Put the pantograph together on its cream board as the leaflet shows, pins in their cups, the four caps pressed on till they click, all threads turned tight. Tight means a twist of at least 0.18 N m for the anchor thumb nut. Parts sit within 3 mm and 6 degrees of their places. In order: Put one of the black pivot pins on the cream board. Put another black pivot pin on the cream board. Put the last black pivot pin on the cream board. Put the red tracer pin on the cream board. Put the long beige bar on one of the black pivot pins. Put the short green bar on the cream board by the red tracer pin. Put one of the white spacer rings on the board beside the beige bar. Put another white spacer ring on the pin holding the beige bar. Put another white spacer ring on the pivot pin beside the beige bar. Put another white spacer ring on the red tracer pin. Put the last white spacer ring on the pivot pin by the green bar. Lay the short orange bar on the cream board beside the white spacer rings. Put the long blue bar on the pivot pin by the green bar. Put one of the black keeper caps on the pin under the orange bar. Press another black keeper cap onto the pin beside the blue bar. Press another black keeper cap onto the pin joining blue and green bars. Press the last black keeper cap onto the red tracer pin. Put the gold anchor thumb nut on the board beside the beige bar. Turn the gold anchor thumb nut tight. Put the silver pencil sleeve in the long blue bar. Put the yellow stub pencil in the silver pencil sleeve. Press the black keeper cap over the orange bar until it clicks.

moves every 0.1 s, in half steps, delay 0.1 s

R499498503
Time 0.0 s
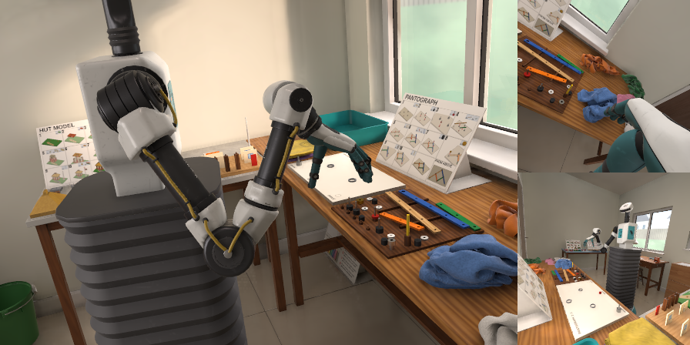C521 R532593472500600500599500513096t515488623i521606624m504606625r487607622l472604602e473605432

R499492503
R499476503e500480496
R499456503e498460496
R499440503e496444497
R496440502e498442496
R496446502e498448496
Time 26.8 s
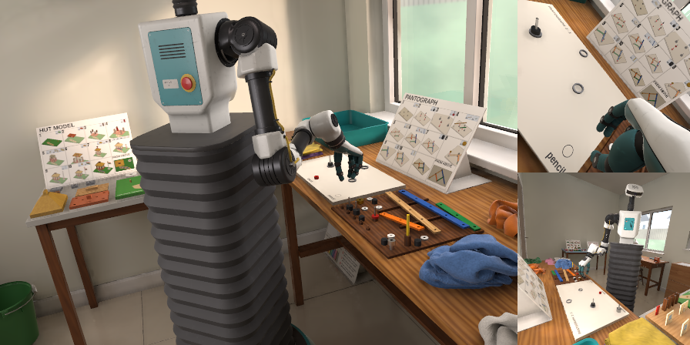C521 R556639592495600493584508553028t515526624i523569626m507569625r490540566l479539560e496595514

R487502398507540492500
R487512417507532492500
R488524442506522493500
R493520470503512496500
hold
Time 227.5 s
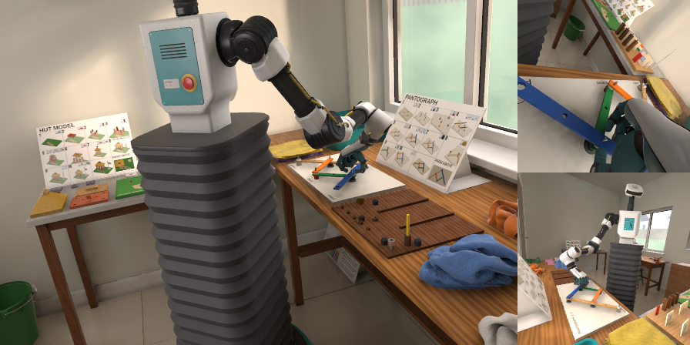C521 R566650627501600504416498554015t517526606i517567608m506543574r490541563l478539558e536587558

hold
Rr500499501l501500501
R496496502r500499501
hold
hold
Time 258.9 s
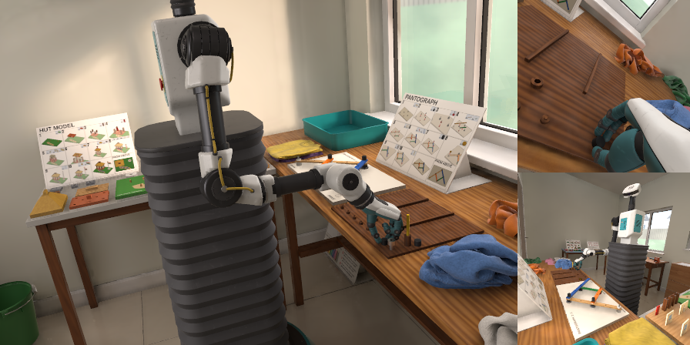C521 R566655511500600500599500512013t515532624i524559626m506560625r490540566l478539560e463598498

Rt501509497i499497498m500497498r500500498l501501499
Rt502519494i498493497m500493497r500500497l501500497
R501488502t502522493i498491497m499491496
R501470502t502519493i498490496m499491496r500500497l501500497
R501446502500494500500t501519493i498488496m499490495r500500497l501500497
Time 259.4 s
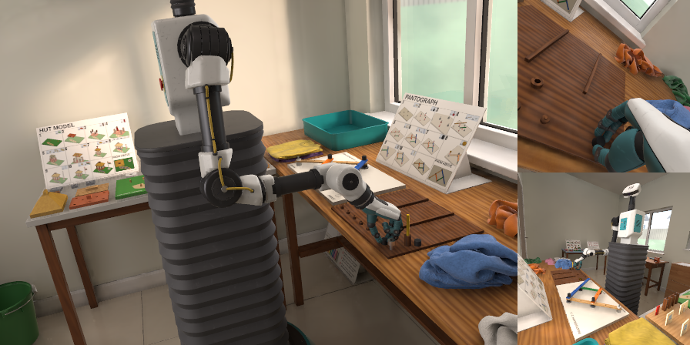C521 R566654511500600500599500512009t516535623i524559625m506559625r490540564l479539557e463598498

R499426503500488500500
R512418507500482500500t501519493m500490496r500500497l500500498
R535424519500478500500t502521492i497488495m500489495l500500498
R557446526500478500500i497488495r500501497l500500498
R561470531500482500500r500501497l500501498
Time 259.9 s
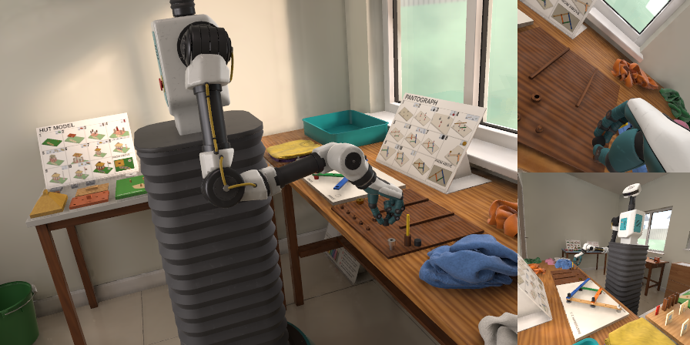C521 R568639512501600500598499522009t515535624i524558625m506558625r490540560l479539554e466597493

R547490524501488502500
R525496515
Rt502522491r500501499l500501499
hold
hold
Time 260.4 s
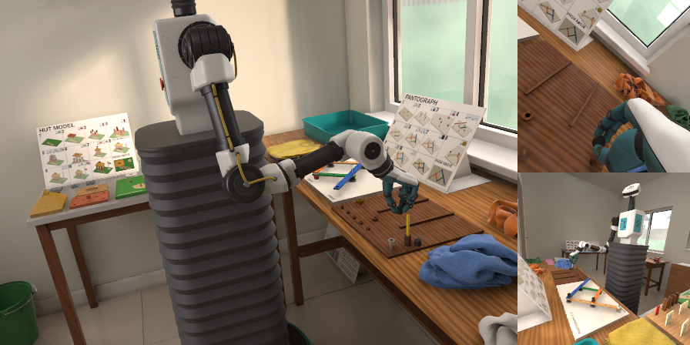C521 R577636516500600501595500531009t515535624i524558625m506558625r490541557l478541552e477597496

Rr500501499l500501499
hold
B500500502
B500500510
B500500521
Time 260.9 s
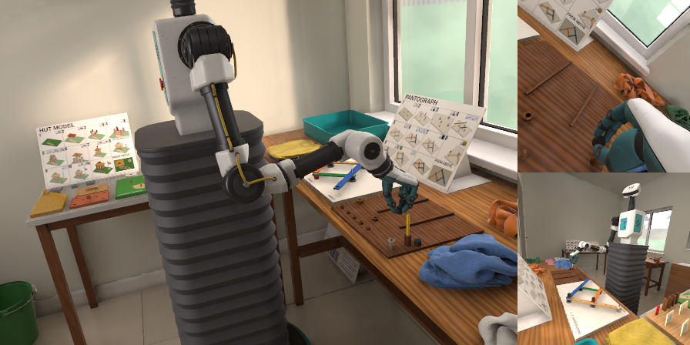C521 R577636517500600501595500531009t515535624i524558625m506558625r490542556l478542550e477597496

B500500532
R501498502 B500500542
B500500552
B500500561
B500500568
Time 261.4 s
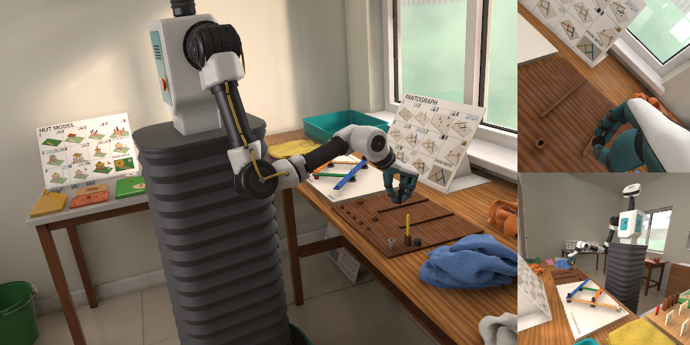C521 R583636539500600501588500547009t515535624i524558625m506558625r490542556l478542550e487597501

B500500574
B500500579
B500500582
B500500584
B500500584
